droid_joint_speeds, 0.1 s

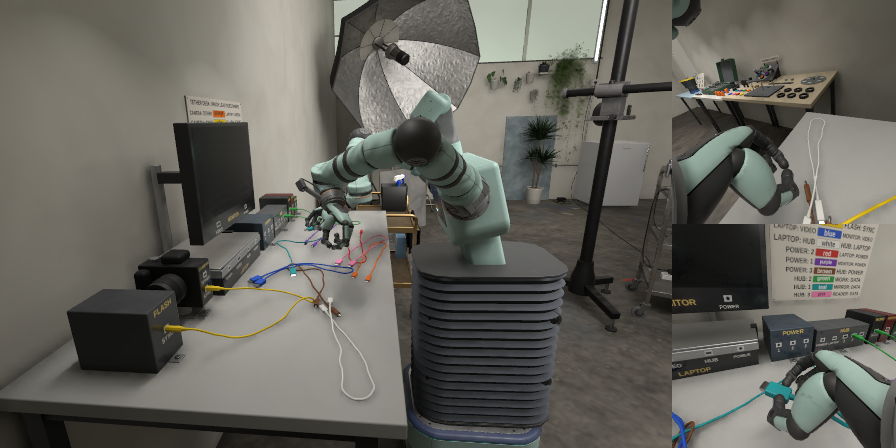R joints 129 32 -106 113 -158 88 -27, 550 63 83, 43 55 -72, 79 -62 0, 4, tips 15 29 91, 15 54 91, 6 38 53. L joints 142 83 -128 118 -142 146 -35, 443 410 142, 29 41 -87, 82 -57 0, 0, tips 14 -32 90, 15 -47 92, 5 -36 63. Torso joints 134. Base. Camera 343 1179 423, 11 -96 -27, -99 -11 -2

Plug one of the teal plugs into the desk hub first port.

[0.26, -0.05, -0.27, 0.04, 0.31, 0.29, 0.37, 1.00, 0.000, 0.000, 0.000, 0.000, 0.000, 0.000, 0.000, 0.000, 0.000, 0.02, 0.01, -0.01, 0.01, -0.01, 0.01, -0.01, 0.99, 0.000, 0.000, 0.000, 0.000, 0.000, 0.000, 0.000, 0.000, 0.000, -0.001, 0.000, 0.000, 0.00]
